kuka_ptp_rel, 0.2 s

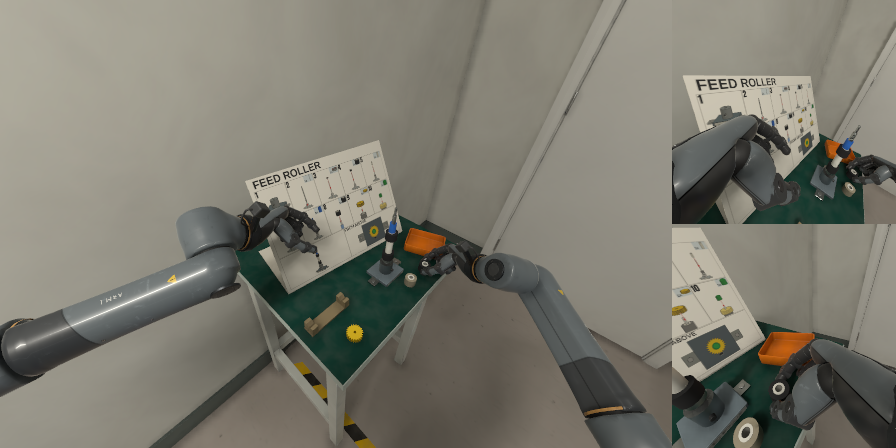R joints 19 33 -8 82 -125 50 -144, 655 -173 27, 14 67 -73, 95 -30 -10, 13, tips 16 25 123, 25 65 125, 6 44 66, -13 41 58. L joints 17 69 -28 134 40 -43 96, 551 119 188, 16 -74 -66, -98 -21 0, 24, tips 16 -18 123, 26 -74 125, 6 -44 75, -13 -40 66. Torso joints 587. Base. Head 7 39. Camera 135 11 573, 77 10 -63, 13 -99 0

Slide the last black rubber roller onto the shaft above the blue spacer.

R: PTP_REL {A1 1.23, A2 1.44, A3 0.18, A4 2.90, A5 -0.65, A6 2.81, A7 3.50}
R: GRIP(0.0)
R: SET_middle({middle_x 0.0, middle_y 0.0, middle_z -2.4})
R: SET_ring({ring_x -0.1, ring_y 0.8, ring_z -1.5})
L: GRIP(24.1)
